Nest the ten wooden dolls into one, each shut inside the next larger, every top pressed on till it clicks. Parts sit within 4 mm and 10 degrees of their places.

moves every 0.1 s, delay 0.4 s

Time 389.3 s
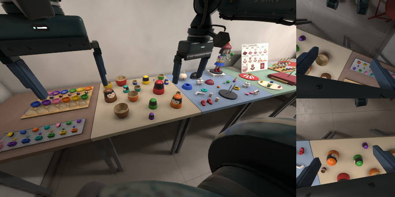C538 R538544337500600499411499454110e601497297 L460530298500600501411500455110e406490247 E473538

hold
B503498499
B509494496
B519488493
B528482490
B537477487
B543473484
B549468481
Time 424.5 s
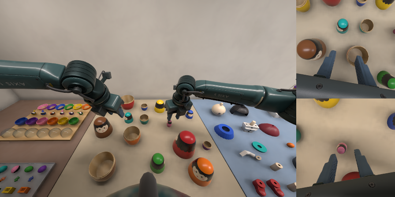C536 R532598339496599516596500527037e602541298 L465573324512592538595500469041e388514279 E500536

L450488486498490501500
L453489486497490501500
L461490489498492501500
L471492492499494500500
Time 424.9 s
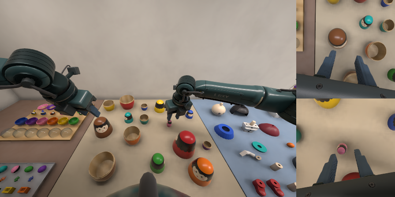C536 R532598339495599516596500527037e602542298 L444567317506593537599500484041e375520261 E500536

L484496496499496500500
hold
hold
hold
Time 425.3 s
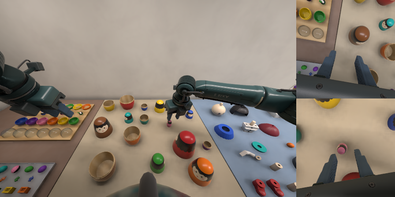C536 R532598339495599517596500527037e602542298 L425562311501594535600500498041e368530246 E500536

R495504503
R491509505
R492515505
R495518503
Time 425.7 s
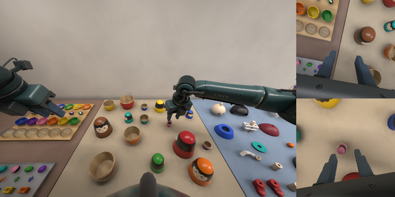C536 R532598339495599517596500527037e602542298 L420561310500594534600500501041e367532244 E500536

R498516502
R499512501
R499506500
R500502500
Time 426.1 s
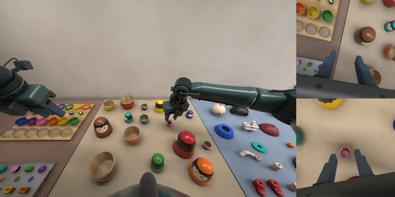C536 R529602341495599516596500527037e600543299 L420561310500594534600500501041e367532244 E500536

hold
R500500500500500500463
hold
hold
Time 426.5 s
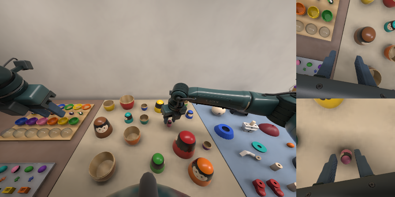C536 R528607342495599517596500527037e599546300 L420561310500594534600500501041e367532244 E500536

hold
hold
hold
R501488499e503490499
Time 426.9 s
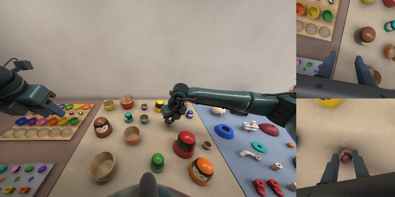C536 R528607342495598517596500527024e599546300 L420561310500594534600500501041e367532244 E500536

R503475497500499500500
R510463491500496500500
R518460483500492500500
R527463474500488500500
R532471468500486500500
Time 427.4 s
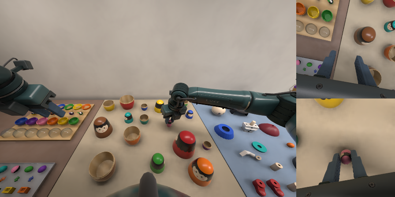C536 R528605341495598517596500527023e599544300 L420561310500594534600500501041e367532244 E500536

R536479465499484500500
R538486462499483499500
R539495462499483499500
R537503464500483499500
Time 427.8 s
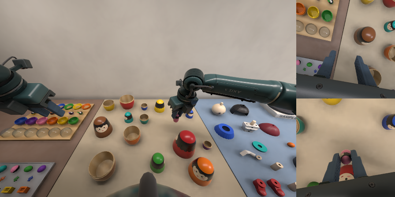C536 R536589334493598517593500538023e608537293 L420560310500594534600500501041e367532244 E500536

R531516470499486500500
R523525478499490500500
R514530487499494500500e508505478
R506528494
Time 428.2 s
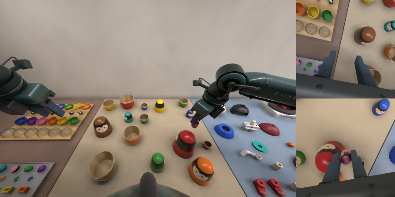C536 R554582317489598514579500561023e627537270 L420560310500594534600500501041e367532244 E500536

R502517498
hold
R500500500
hold
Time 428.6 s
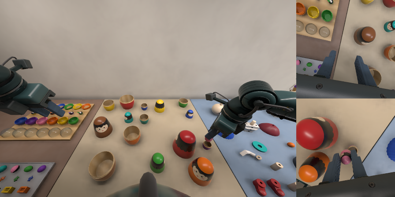C536 R562594309487598512570501571023e631541259 L420561310500594534600500501041e367532244 E500536

R501501501
R506504504
R510508506
R508515505
R504521502500499499500
